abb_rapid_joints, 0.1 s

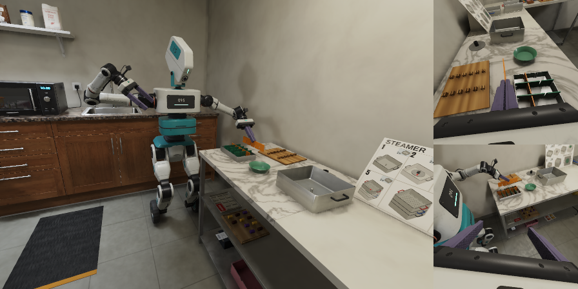R joints 73 95 -35 119 -36 83 -21, 314 -248 320, 19 73 -66, 89 -41 -20, 128. L joints 9 68 -6 125 -138 65 40, 534 377 105, 77 2 -63, 3 -100 -1, 2. Torso joints 285. Base. Camera 1523 -412 466, -84 44 -31, 45 89 5
T_ROB_R: MoveAbsJ [72.6,94.8,-35.0,119.3,-36.3,83.4,-21.2], vmax, fine, tool0;
T_ROB_R: g_MoveTo 128.0;
T_ROB_L: MoveAbsJ [9.3,67.6,-6.1,125.5,-137.9,65.4,40.3], vmax, fine, tool0;
T_ROB_L: g_MoveTo 1.6;
Set_torso [284.7];
Set_base [0.0,0.0,0.0];

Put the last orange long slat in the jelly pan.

T_ROB_R: MoveAbsJ [72.6,94.8,-35.0,119.3,-36.2,83.4,-21.3], vmax, fine, tool0;
T_ROB_L: MoveAbsJ [15.5,62.0,-13.1,132.1,-143.9,74.2,44.6], vmax, fine, tool0;
T_ROB_L: g_MoveTo 0.0;
